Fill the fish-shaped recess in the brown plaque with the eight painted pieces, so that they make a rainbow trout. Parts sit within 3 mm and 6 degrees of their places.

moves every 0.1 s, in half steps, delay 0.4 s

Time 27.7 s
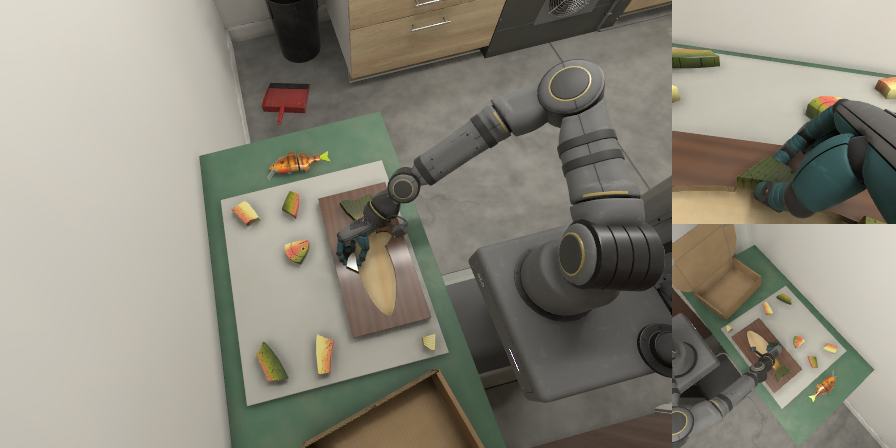C567 R495699311495580440400499506009t513524604i513554605m506538553e587622355

R498502500t500499499i500503500
R498498500t500498499i499504500
R494480501t500493500i499510501m500499503
R486462505t500487500i499517500m500499506
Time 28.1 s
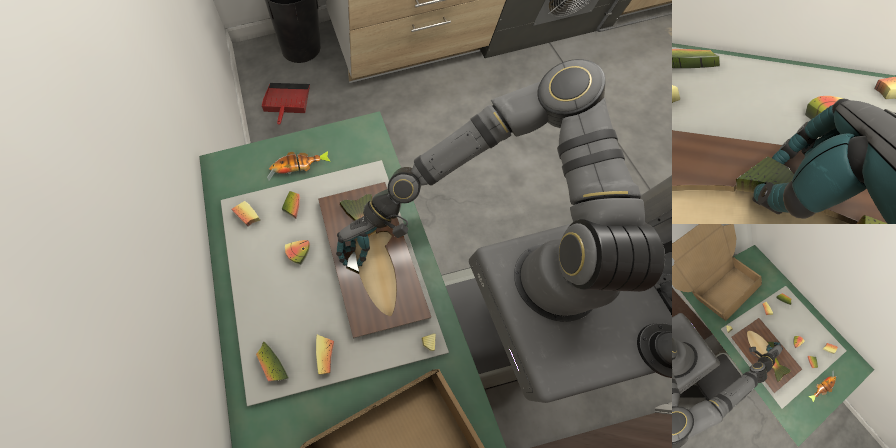C567 R495699311495580440400498506012t513521605i513554605m506538553e587622355

R458454518t500484500i500518500m500499506
R425460533498500500500t500482500i500518500m500500505
R393474547m500500504
R379486551496500502500
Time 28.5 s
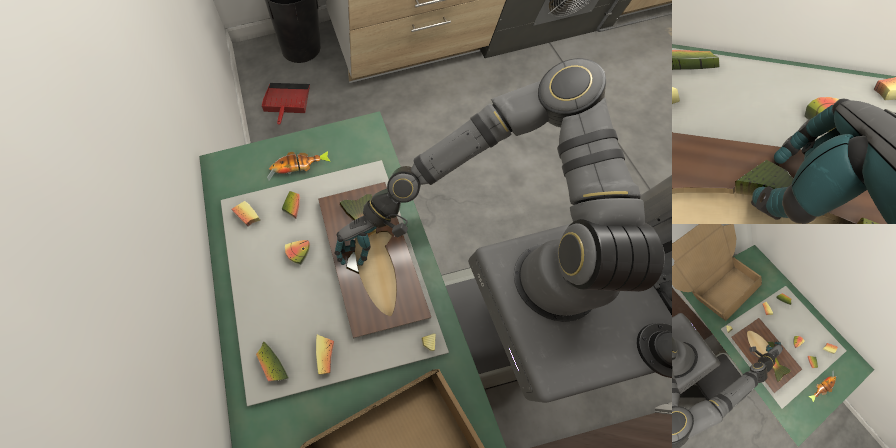C567 R495698311495580440400499506018t512517604i513561605m506537554e587621355

R383498548m500500502
R396508541498500502500
R421516527
R446522515
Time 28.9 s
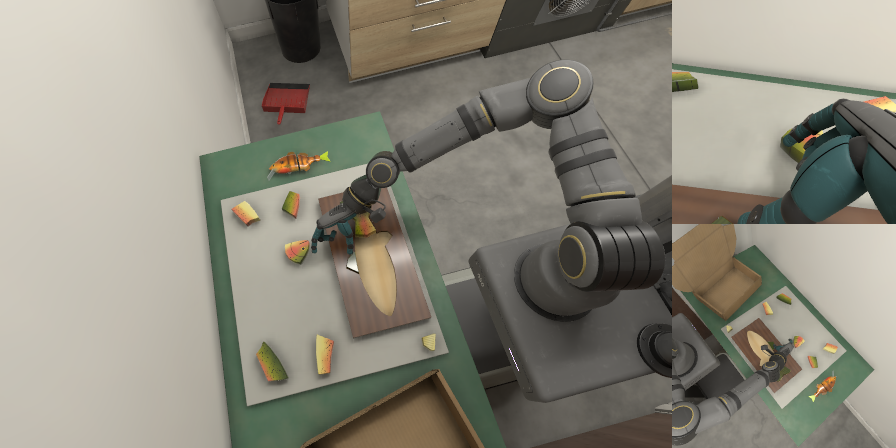C567 R482691317496579439400499506047t512499605i513581605m506536561e582621355

R473518506500502500500
hold
R496502500
R498500500500500500500
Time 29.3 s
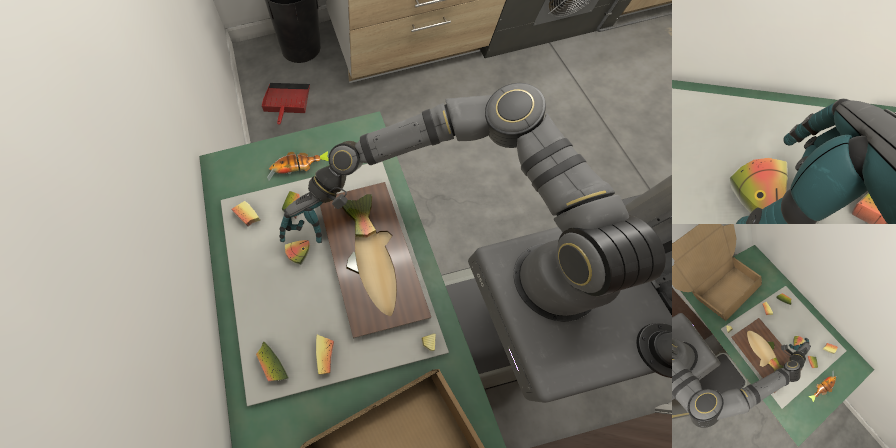C567 R465693323496578438400499505049t513497604i513581605m506536562e567629352

hold
hold
R499510492
R499520486t500505501i500496501
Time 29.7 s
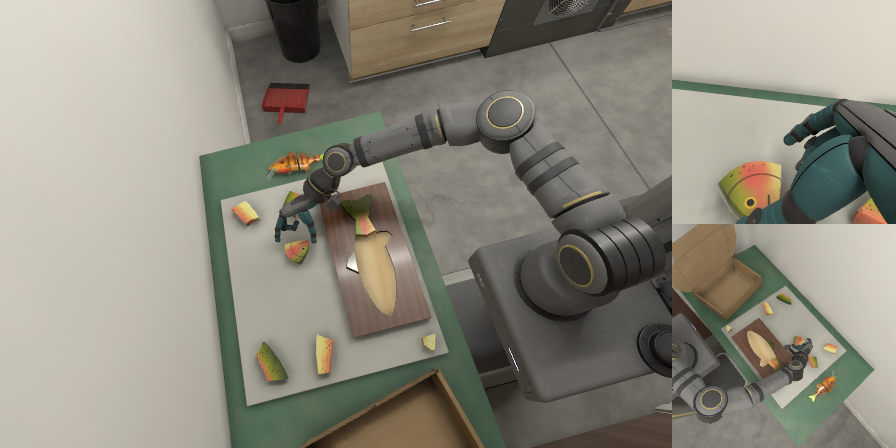C567 R463694324496578438400499506049t513497604i513581605m506536562e564632351

R498532482t500501500i500499500
R497532484t500505501i500496501
R497530490t500509501i500492501m500500498
R498522496t500499500i500501500m500500501
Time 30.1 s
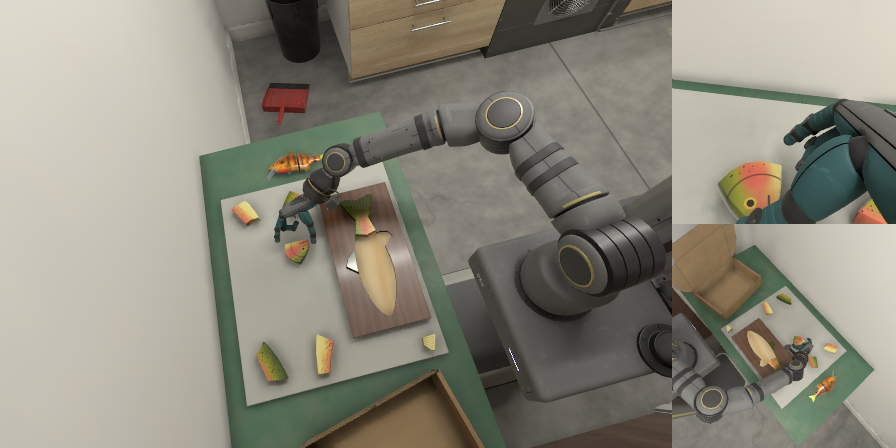C567 R463695323496578438400499505049t513497604i513581605m506536562e564632351

R500514498t500496499i500503499m500500501
R500506500
hold
hold
